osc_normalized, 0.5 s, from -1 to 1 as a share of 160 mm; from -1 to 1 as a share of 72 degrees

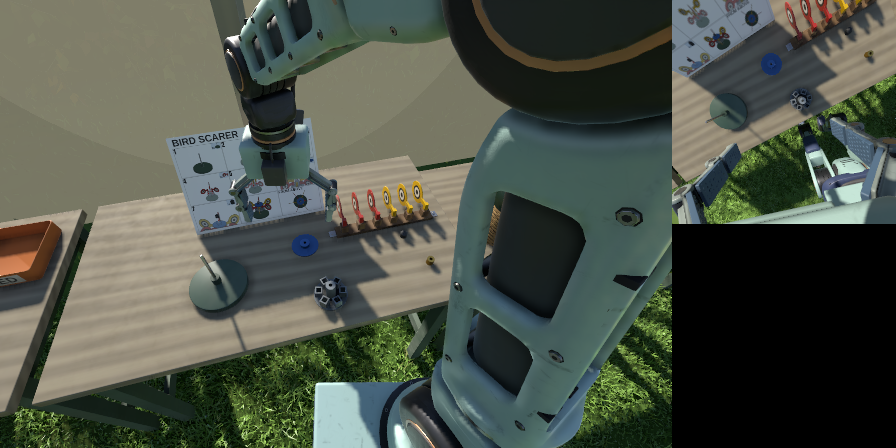R 374 221 335, 0 0 -100, 0 -100 0, 138. Base. Camera 0 134 772, 63 0 -77, -1 -100 0

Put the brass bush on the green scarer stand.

[0.000, 0.000, 0.000, 0.000, 0.000, 0.000, -1.00, 0.117, -0.037, 0.000]
